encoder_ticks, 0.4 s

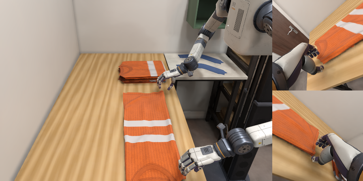R joints 2 48 -61 113 -33 -56 89, 393 -198 860, 27 0 -96, 96 0 27, 46, tips 15 16 125, 21 77 125, 4 78 126, -12 79 122, -28 80 109. L joints -34 35 10 101 42 -18 -5, 381 430 860, 27 0 -96, -96 0 -27, 47, tips 15 -16 124, 21 -78 125, 4 -78 125, -12 -79 122, -28 -80 109. Torso joints 881. Base. Camera 615 990 1570, -3 -85 -52, -100 3 1
2067,2595,1358,3328,1670,1416,3061,46,15,16,125,21,77,125,4,78,126,-12,79,122,-28,80,109,1662,2450,2158,3192,2521,1849,1987,47,15,-16,124,21,-78,125,4,-78,125,-12,-79,122,-28,-80,109,881,0,0,2048

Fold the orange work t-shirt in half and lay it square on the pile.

2106,2625,1362,3394,1818,1373,2978,47,15,16,125,21,77,125,4,78,126,-12,79,122,-28,81,109,1663,2456,2197,3257,2490,1709,2033,47,15,-16,124,21,-78,125,4,-78,125,-12,-79,122,-28,-80,109,880,0,0,2048
